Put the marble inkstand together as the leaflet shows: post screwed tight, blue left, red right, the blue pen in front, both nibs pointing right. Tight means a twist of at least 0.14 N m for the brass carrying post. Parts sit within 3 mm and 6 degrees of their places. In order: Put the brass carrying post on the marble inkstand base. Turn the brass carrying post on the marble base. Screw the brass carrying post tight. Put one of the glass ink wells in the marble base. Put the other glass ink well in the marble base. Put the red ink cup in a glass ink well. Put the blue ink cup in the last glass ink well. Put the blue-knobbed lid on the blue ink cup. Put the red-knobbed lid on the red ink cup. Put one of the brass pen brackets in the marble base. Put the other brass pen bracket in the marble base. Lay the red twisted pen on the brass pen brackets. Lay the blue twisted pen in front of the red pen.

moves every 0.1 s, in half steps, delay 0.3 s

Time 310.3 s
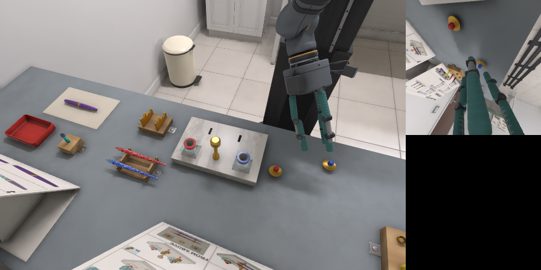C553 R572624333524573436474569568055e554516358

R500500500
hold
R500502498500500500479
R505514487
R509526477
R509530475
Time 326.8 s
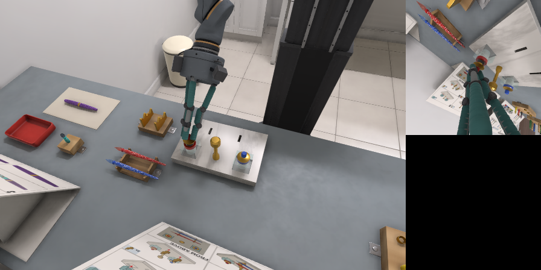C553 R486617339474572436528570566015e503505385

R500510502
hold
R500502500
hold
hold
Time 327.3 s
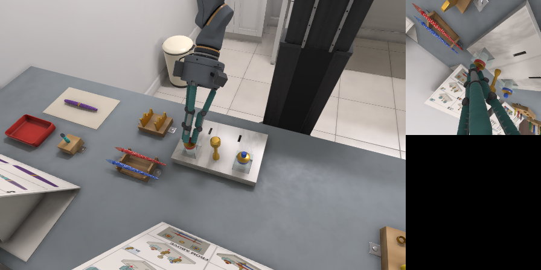C553 R486620339474572435527570566015e502508385

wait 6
R500502500500500500515
R500500500
hold
hold
hold
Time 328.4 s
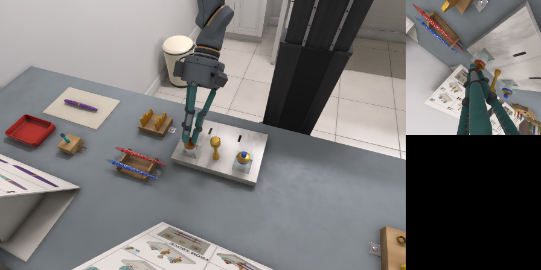C553 R486620339473572436527570566020e502508385

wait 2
R500498502
R503492506
R506482515
R511476523
R511472527
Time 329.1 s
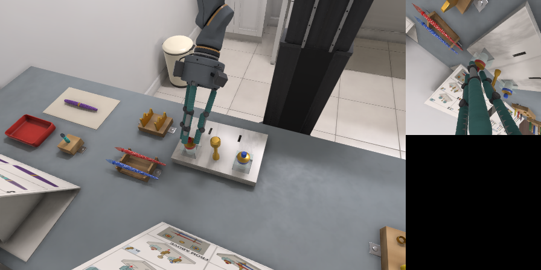C553 R486619339473572435527570566030e502507385

R509476523
R505488511
hold
hold
hold
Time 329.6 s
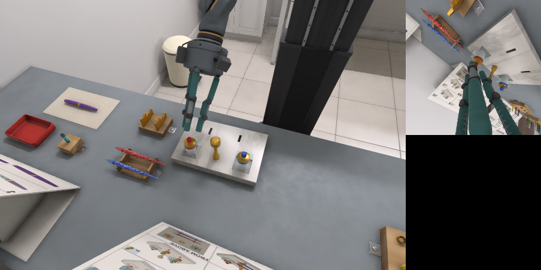C553 R488613345473572436527570566030e503501388

R480500521502494504514
R459500541507486509500
R437504562508480515500
R428508571510476519500
R425512578511476521500
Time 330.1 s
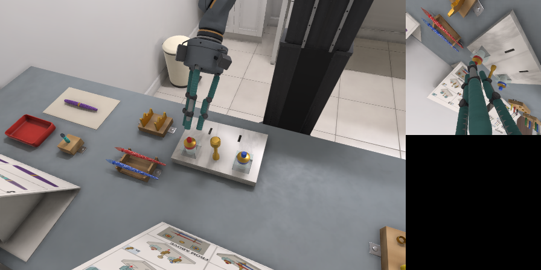C553 R485613348474572436524569568033e499501394

R425514576511476521500
R425518576510474519500
R430522571510476519500
R444526557510482515500
R464526539507486511500
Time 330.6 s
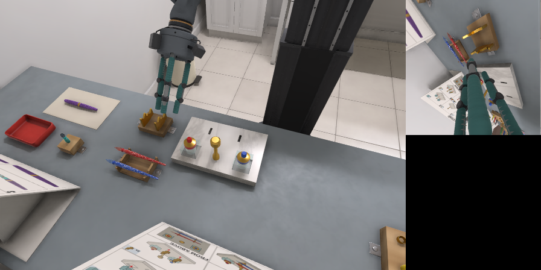C553 R465616367475573436495565576044e487504418

R482516518
hold
R500500500
hold
R500502498500500502484
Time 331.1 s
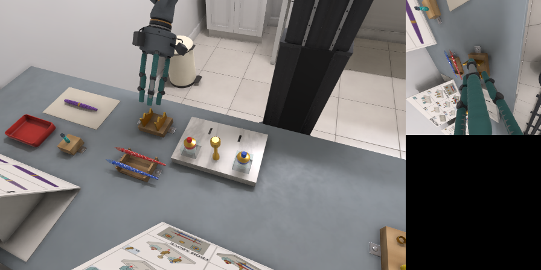C553 R454622378476574437477559578044e485510427

R494514487500502502500
R491526475500504500500
R488530469
R489528473502502500500
R492522483
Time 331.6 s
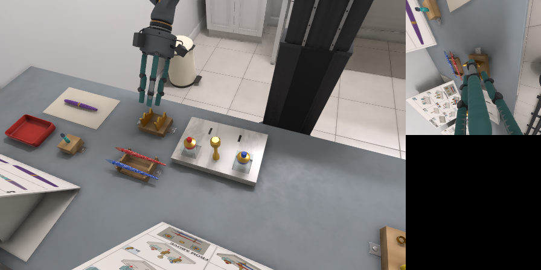C553 R453624376475574437478559578034e485513425

R495514489500502500472
R497508494
R498504496
hold
hold
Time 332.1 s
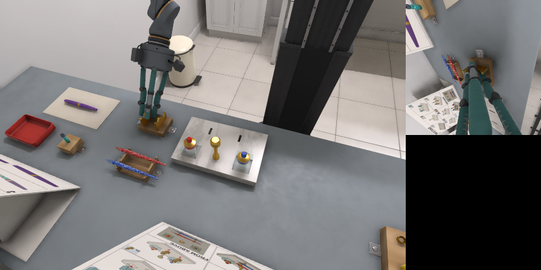C553 R451630370474574438480558579027e485518420

hold
R500476500
R504448500
R519424494500498500500
R541414487
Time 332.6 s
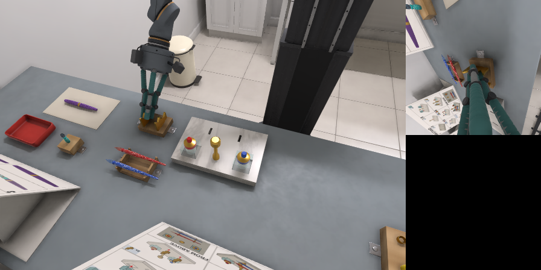C553 R451630370474574438480558579013e485516420

R566424478500496500500
R587444471
R599468468498496500500
R605486465
R603508465498496498500
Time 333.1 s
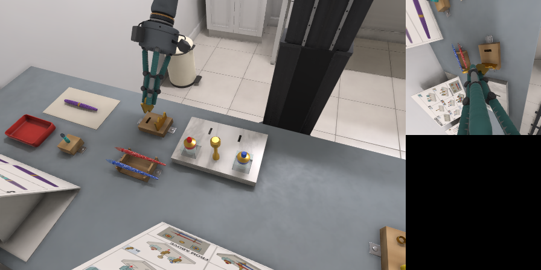C553 R462610367474575439479558579012e489495415

R603526467
R595544470500496500500
R582558476
R556562483
R533554492
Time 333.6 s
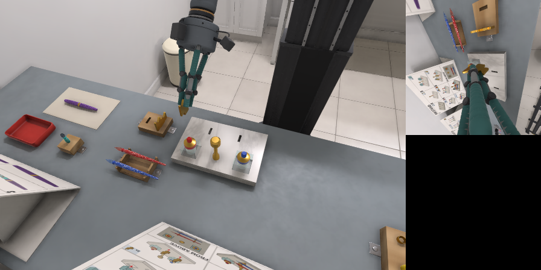C553 R490611359476574437477558578012e498500397

R514532498500498498500
hold
hold
R502498500
hold
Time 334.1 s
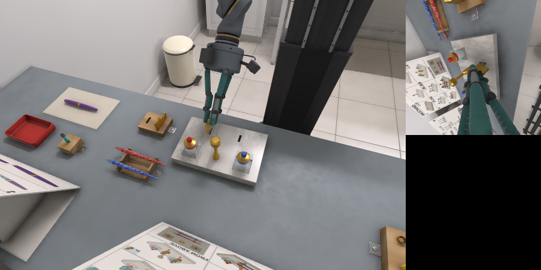C553 R500624356477574437476558577012e503513390

R500504498504500500500
R500508496508500497500
R498508496
R500506498
R500506500
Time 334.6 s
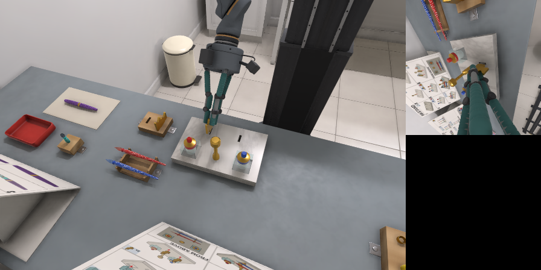C553 R501624356478576439476557579012e503512388

R500506500
R500506500
hold
hold
hold
